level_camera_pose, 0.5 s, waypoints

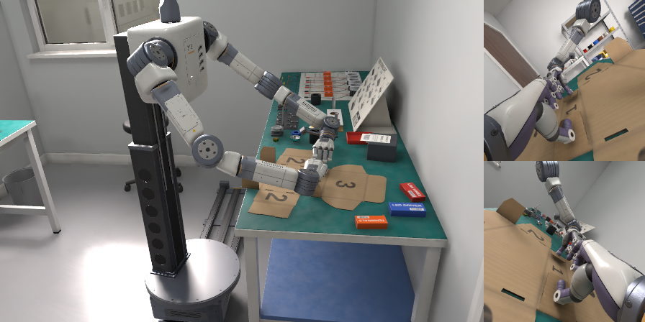R 217 734 1313, 20 81 55, 27 -59 76, 29, tips 16 17 107, 16 77 107, 6 44 74, -10 40 66, -21 39 60. L 241 733 1380, -20 81 -55, 27 59 76, 29, tips 16 -16 107, 16 -77 108, 6 -44 74, -10 -40 66, -21 -39 60. Base. Camera 764, -2 44 90, 100 6 0
R554683578520581555527441576029t500500500i500500500m500500500r500500500l500500500 L560683595480581445527559576029t500500500i500500500m500500500r500500500l500500500 B500500500

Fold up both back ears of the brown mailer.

R553677575516588545529452583029t500498499i500499500m500500501 L562677599484588455530548583030t500501500i499500500m500501500r499500500
